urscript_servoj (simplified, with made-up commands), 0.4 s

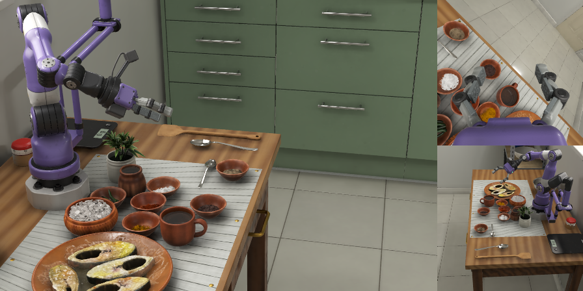R joints 56 -18 134 -65 21 119, 297 -40 257, 81 32 -50, 56 -67 49, 73. Camera 759 -1413 897, -22 87 -44, 97 23 -2
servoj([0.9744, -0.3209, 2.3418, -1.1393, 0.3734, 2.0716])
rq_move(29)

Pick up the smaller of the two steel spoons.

servoj([0.6594, -0.1217, 2.1554, -0.8340, 0.5274, 1.4037])
rq_move(177)
